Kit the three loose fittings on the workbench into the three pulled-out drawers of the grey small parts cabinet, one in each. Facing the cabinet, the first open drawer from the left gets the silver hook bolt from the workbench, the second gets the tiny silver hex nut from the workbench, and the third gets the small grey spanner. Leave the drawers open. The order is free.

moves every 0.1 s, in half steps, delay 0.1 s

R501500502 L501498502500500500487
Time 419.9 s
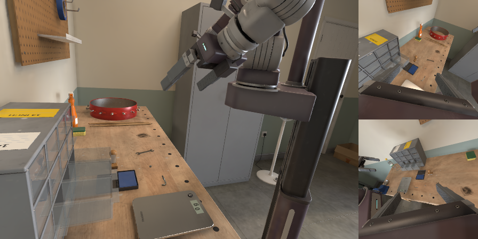C517 R510512502461566436432526568110e577426517 L503518378448564556575503566110e552428381

L499506507
L498520517499502498483
L496544531496504497500
L493566547495506496487
L489582557495510494500
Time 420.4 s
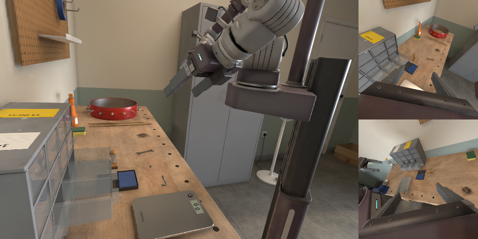C517 R510512502461566436432526568110e577426517 L502525383450565556576503564073e550429380

L489588562492512493487
L489590562489512492500
L489592562489512492488
L492594558489512492500
L493594556489512492487
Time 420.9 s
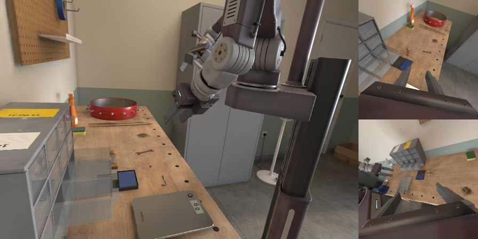C517 R510512502461566436432526569110e577426517 L498549399461572557583502555047e536437374

L492594554487512493500
L493596551487512493500
L493598548487512493500
L493600544487512493500
L492600540488512495500
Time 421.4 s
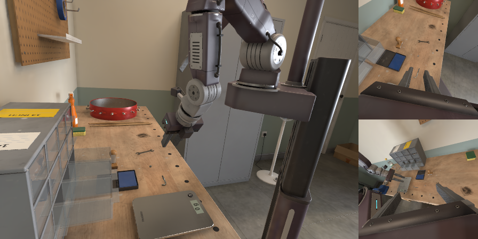C517 R510512502461566436432526569110e577426517 L496576412473580554589500545034e515455374

L492602538488512495500
L494600532489510497500
L494598528490508498500
L497586520493506499500
L498566514493504499500
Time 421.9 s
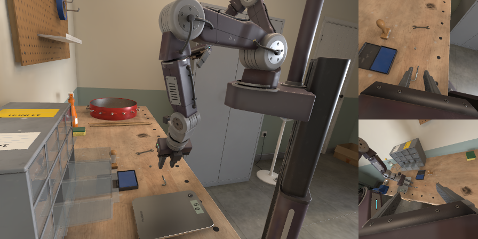C517 R510512502461566436432526569110e577426517 L494603422482585549594499535034e499479383

L499544507496502500500
L500528504
L501514502
hold
hold
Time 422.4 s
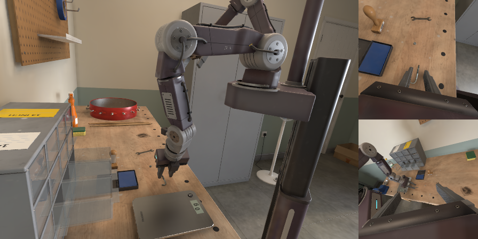C517 R510512502461566436432526568110e577426517 L494612423483587547594500534034e496491387

hold
hold
hold
L503496501
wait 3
L501500502
L501504502
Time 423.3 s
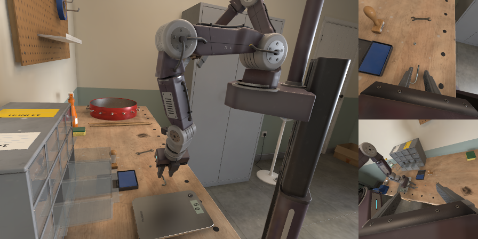C517 R510512502461566436432526568110e577426517 L494612423483587547594500534034e496490387

L501508502
L501508502
L502508504
L501506502
L503506501
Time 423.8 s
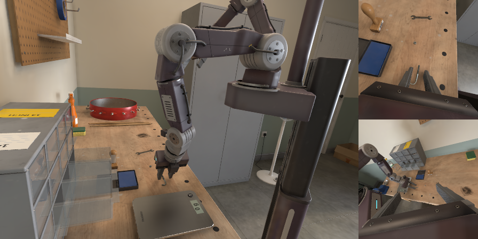C517 R510512502461566436432526568110e577426517 L494614424483587547594500534034e496492388

L503508501
L503510501
L503510501
L502508499
L503498501
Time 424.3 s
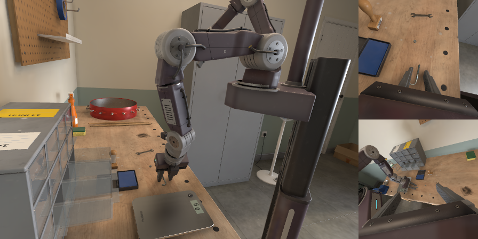C517 R510512502461566436432526568110e577426517 L494616424483586547594500534034e496495388

hold
L500498500
hold
hold
hold
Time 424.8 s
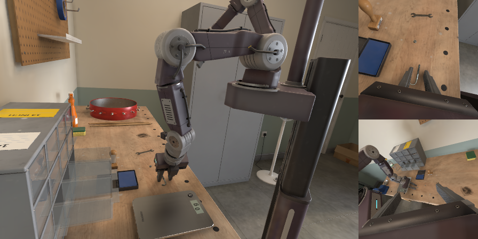C517 R510512502461566436432526568110e577426517 L494616424483587547594500534034e496495388

L503498501500500500466
hold
hold
hold
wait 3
L502488499
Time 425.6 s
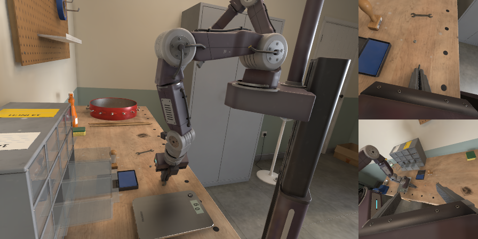C517 R510512502461566436432526568110e577426517 L494616424483587547594500534004e496495388

L502474499
L503458501
L504448503
L503452501
L503464501
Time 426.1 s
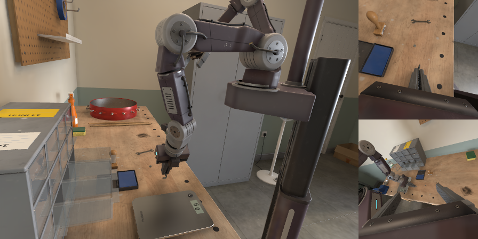C517 R510512502461566436432526568110e577426517 L494607424483587547594500534004e496487388

L503480501
L501492502
hold
hold
L500484496500496500500
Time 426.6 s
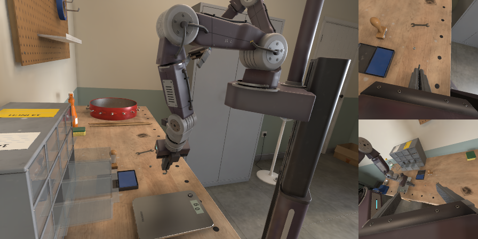C517 R510512502461566436432526568110e577426517 L494604424483587547594500534004e496482388

L495464491500490500500
L490436485500482500500
L486414478500474500500
L483404471500466500500
L480406465501462502500
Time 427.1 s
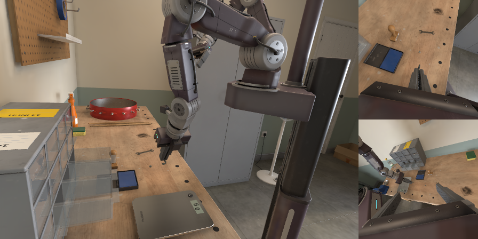C517 R510512502461566436432526568110e577426517 L491589420476587543588500548004e499470387

L474418455501462502500
L470434441500462500500
L465454428500462500500
L464470422500462500500
L464484417500460500500
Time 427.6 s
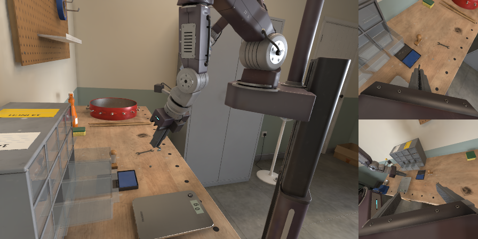C517 R510512502461566436432526568110e577426517 L483572405462587533566500575004e511450385

L463492415500460500500
L463494415498462501500
L465494415498462501500
L465496415498462501500
L463496411498460501500
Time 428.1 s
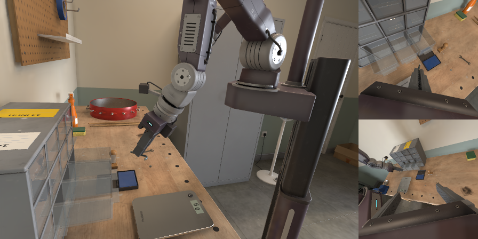C517 R510512502461566436432526568110e577426517 L473570382453587518536499593004e516449379

L456494410498460501500
L448494412498462501500
L436496423497464499500
L427500436497466499500
L430518455498474501500
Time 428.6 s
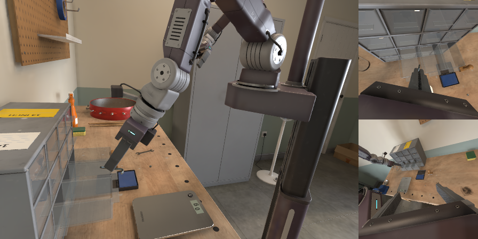C517 R510512501461566436432526568110e577426517 L458570358451587500499499600004e514454376

L442540474498484501500
L461562486498492501500
L479574495
L492566497
L500552500
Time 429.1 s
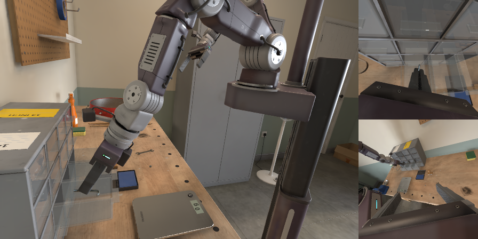C517 R510512502461566436432526568110e577426517 L448585354451587496491500600004e507467375

L504538503
L504528503
L502520504
L502514504
L503508501
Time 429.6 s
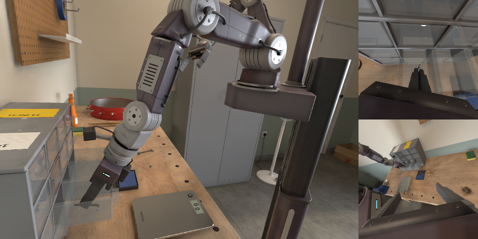C517 R510512502461566436432526568110e577426517 L448594354451587496491500600004e505477373

L503504501
hold
L503498501500500500514
L503498501
hold
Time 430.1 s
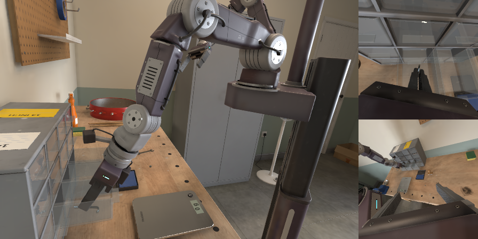C517 R510512502461566436432526568110e577426517 L448595354451587496491500600018e505478373

hold
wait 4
L504496503
hold
L504498503
hold
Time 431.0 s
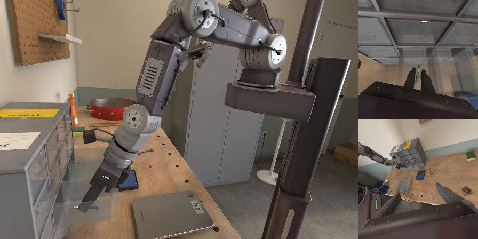C517 R510512502461566436432526568110e577426517 L448595354451587496492500600018e505478373

hold
L505482502
L505462502
L507432505
L511412512500500500516
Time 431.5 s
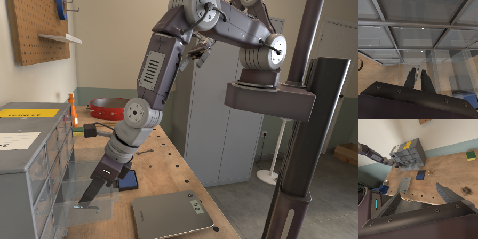C517 R510512502461566436432526568110e577426517 L449590354451587496491500600018e505475374

L516410532500506500500
L524424555500512500500
L529452582501522502500
L530478602501530502500
L532498610502536499500
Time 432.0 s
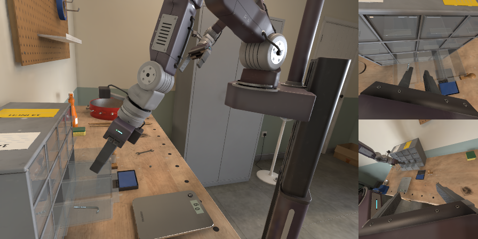C517 R510512502461566436432526568110e577426517 L454572367450586501502501600034e510455380

L533508611502538499500
L533512611502538499500
L532512610500540500500
L532510605501540502500
L533510602503540501500
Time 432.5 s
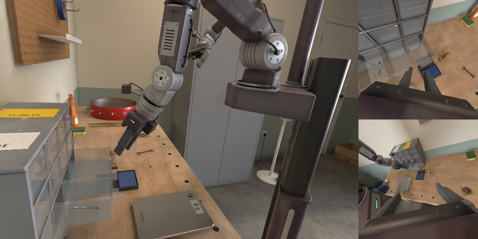C517 R510512502461566436432526568110e577426517 L461574395453587517535501594034e507453389

L532510601502540499500
L532510601502540499500
L531514599503540501500
L532522596503540501500
L532538592502540499500
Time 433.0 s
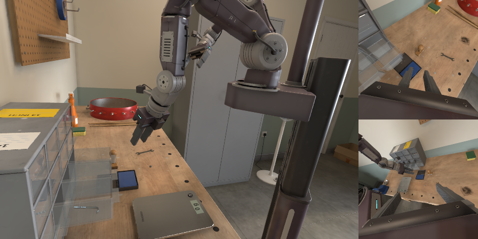C517 R510512502461566436432526568110e577426517 L468577421462586532565501576034e502454399

L530556584500540500500
L526574572500538500500
L521586559503536501500
L519592546503534501500
L517590538500530500500
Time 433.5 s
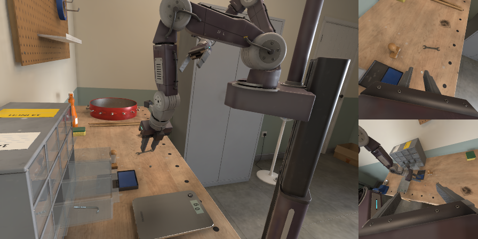C517 R510512502461566436432526568110e577426517 L474596440475586544587500549034e493471410

L515574528500522500500
L511556521500514500500
L507536514
L506520508
L504508503
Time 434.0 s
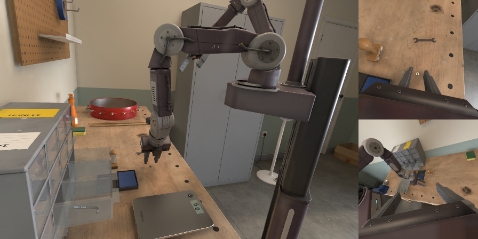C517 R510512502461566436432526568110e577426517 L477612447482586547593500536034e490489415

hold
hold
hold
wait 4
L500500500500504500500
L500504500500510500500
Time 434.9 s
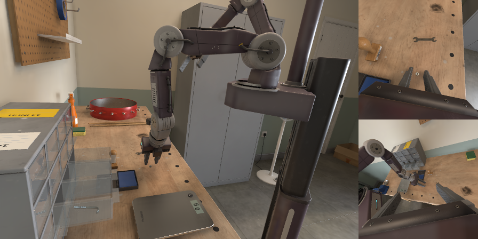C517 R510512502461566436432526568110e577426517 L477613447482586547593500536034e490490415

L501506502500512500500
L502506504501514502500
L502508504500514500500
L502508504500514500500
L501506502500512500500
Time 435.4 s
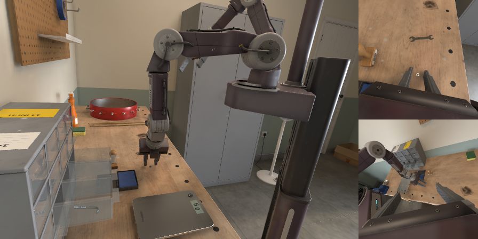C517 R510512502461566436432526568110e577426517 L476615448488586549597500525034e490492414

L503508501
L503508501
L503508501
L502498499
hold
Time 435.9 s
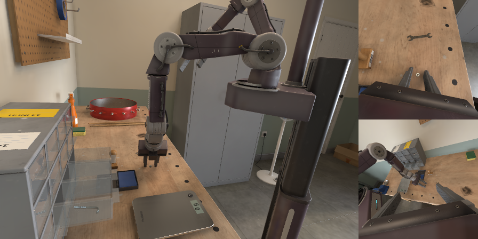C517 R510512502461566436432526568110e577426517 L476616448490586549598500521034e490494414

hold
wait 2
L503498501
L503498501500500500466
hold
L500498500
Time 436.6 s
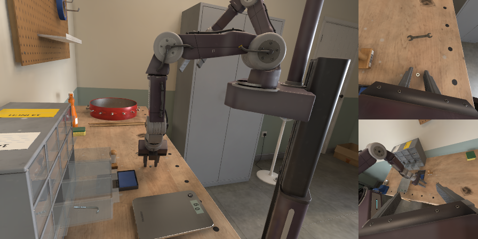C517 R510512502461566436432526568110e577426517 L476616448490586549598500521034e490494414

hold
hold
hold
hold
L503490501
L503476501
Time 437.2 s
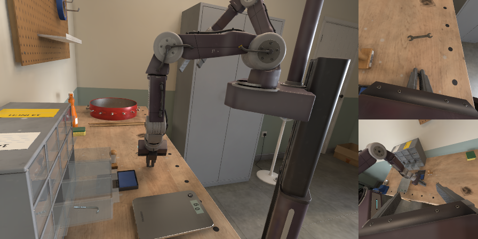C517 R510512502461566436432526568110e577426517 L476616448490586549598500521009e490494414

L503460501
L502448499
L503450501
L503462501
L503478501
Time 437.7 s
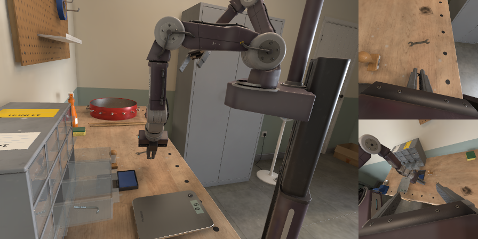C517 R510512502461566436432526568110e577426517 L476605448490587549598500521009e491483414

hold
hold
L502496499
L500484496501496502500
L498468492501490502500
L493444486500480500500
